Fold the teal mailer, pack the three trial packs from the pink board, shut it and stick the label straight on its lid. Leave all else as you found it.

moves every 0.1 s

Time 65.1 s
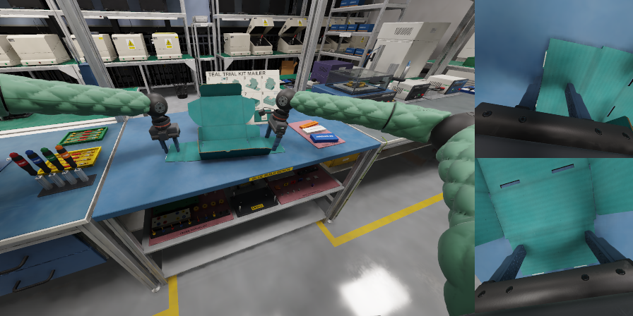C538 R540612422480598497487500599104e648553342 L425612405507600500599493514042e344517313 E492538

L510476500502500492500
L515472501502500490500e495503496
L521471502502500489500e498502499
L527473503502500488500e501504503
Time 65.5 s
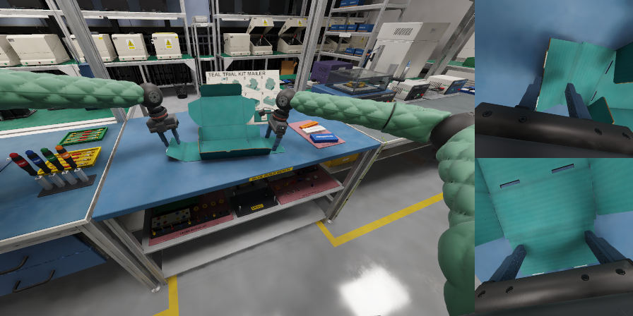C538 R540613422480598497487500599104e648553342 L429601406517599502598483514042e341516310 E492538

L534479503501500488500e505507508
L537484504501500489500e508508512
L523484502501501495500e509501510
L506481500500501501500
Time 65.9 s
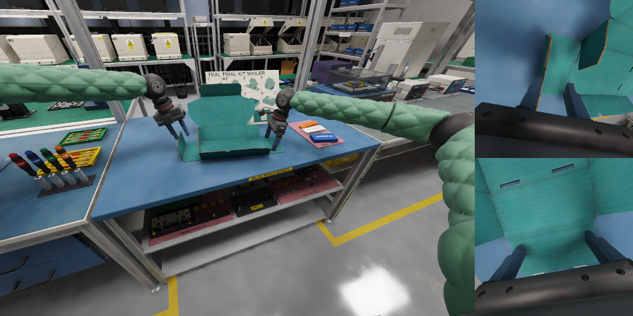C538 R540612422480598497487500599104e648553342 L440594408528596503595472513040e343516312 E492538

L498483498500500502500
hold
L499498499500500500500
L500499500
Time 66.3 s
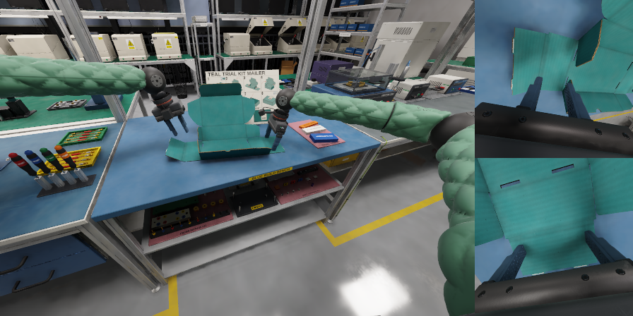C538 R540612422480598497487500599104e648553342 L440589407526597503596474513040e344513311 E492538

R498506498 L504500500500500501530
R497498496 L523504504501499506500
R497489493500502501460 L545508508503499510500e545484536
R503485488499512503460 L557510510504500513500e558481543
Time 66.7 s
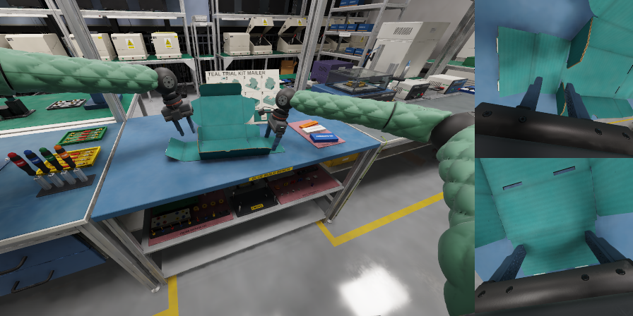C538 R539611421480598497487500599104e649553341 L447591408520598504597479514040e353509318 E492538

R511486483498523505460 L552512509504499512500e558486540
R514489481497530507460 L543520511505499511500
R513491481497531507460e523501477 L532527514506499508500
R510493481496530507460e521500478 L523533517506500506500
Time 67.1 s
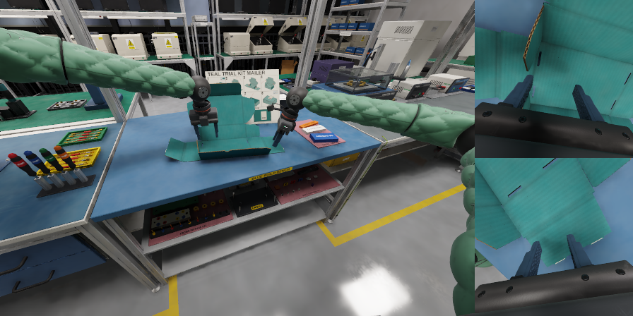C538 R543607414472596502521504598046e657552331 L466598413503599510599495514070e373505331 E492538

R507494480496530507465 L519533516506500505500
R505496479495529508500 L512520510504500503500
R503497477495529510500 L504507503502500501500
R500498475494529511500 L499499499
